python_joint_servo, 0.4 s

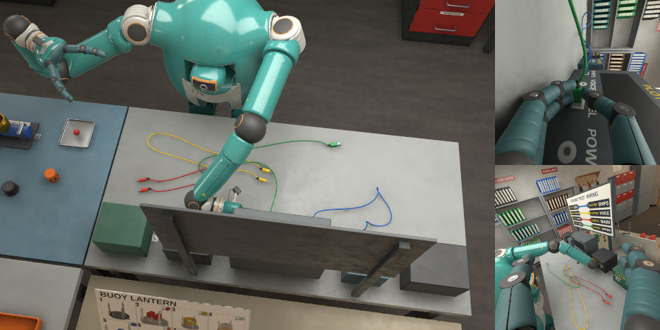R joints 35 60 49 119 -58 85 -84, 335 -296 442, 46 88 -14, 85 -48 -22, 126, tips 0 -75 146, 12 74 147, -12 74 147. L joints 100 9 -129 50 78 -111 -39, 547 233 45, 10 98 -18, 8 17 98, 5, tips 0 12 144, 12 -9 146, -12 -11 146. Torso joints 470. Base. Camera 1055 241 1469, -44 -6 -90, -12 99 -1
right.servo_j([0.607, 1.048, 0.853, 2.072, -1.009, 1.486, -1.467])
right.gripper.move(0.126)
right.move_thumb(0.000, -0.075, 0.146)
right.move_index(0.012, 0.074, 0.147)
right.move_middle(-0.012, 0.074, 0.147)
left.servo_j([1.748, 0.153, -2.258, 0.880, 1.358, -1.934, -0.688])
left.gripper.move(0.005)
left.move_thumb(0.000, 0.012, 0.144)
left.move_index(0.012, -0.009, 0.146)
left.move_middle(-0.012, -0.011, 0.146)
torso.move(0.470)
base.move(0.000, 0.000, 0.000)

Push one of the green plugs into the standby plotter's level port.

right.servo_j([0.609, 1.048, 0.846, 2.068, -1.013, 1.486, -1.472])
left.servo_j([1.751, 0.152, -2.267, 0.876, 1.323, -1.892, -0.707])
left.gripper.move(0.000)
left.move_thumb(0.000, -0.008, 0.134)
left.move_index(0.012, 0.006, 0.138)
left.move_middle(-0.012, 0.005, 0.139)
